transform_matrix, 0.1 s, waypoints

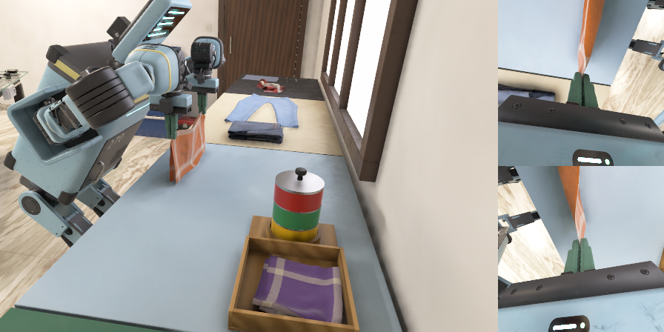R 344 -131 164, -1 0 -100, 100 -2 -1, 2. L 353 161 164, 0 -1 -100, -100 2 0, 2. Base. Camera 700 -1029 498, -12 90 -41, 99 16 5
right matrix: 0.019 1.000 -0.008 0.344 1.000 -0.019 -0.004 -0.131 -0.004 -0.008 -1.000 0.164; gripper: 0.002
left matrix: -0.022 -1.000 0.000 0.353 -1.000 0.022 -0.007 0.161 0.007 0.000 -1.000 0.164; gripper: 0.002
base: 0.000 0.000 0.000

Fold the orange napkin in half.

right matrix: 0.021 1.000 -0.004 0.344 1.000 -0.021 -0.004 -0.130 -0.004 -0.003 -1.000 0.173
left matrix: -0.027 -1.000 -0.002 0.353 -1.000 0.027 0.003 0.160 -0.003 0.002 -1.000 0.173; gripper: 0.003
